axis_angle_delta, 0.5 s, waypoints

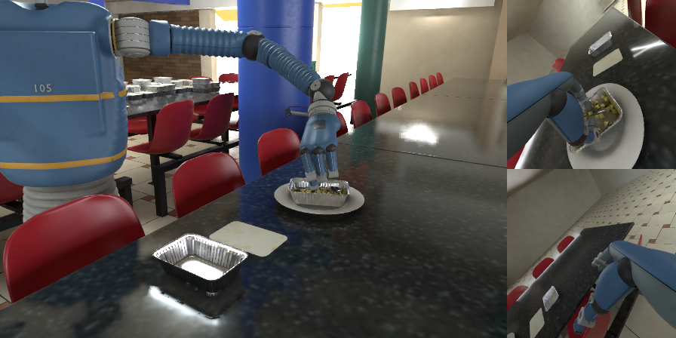R 655 -53 1016, 12 87 -48, 96 -22 -16, 154, tips 26 -17 196, 37 167 199, 7 168 200, -22 168 194. L 507 836 811, 14 12 -98, -89 45 -7, 10, tips 29 -49 176, 32 -100 178, 11 -70 120, -18 -64 107. Camera 1534 434 1228, -93 18 -31, 19 98 0

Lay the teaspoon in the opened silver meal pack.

right position: 0.0 0.0 0.0; rotation: 0.97 -0.24 0.07 0.1
left position: 0.0 0.0 1.0; rotation: -0.50 -0.83 0.26 0.2; gripper: 0.7; thumb: 0.0 -0.2 0.0; index: -0.1 0.1 0.0; middle: 0.0 0.0 0.0; ring: 0.0 0.0 0.0
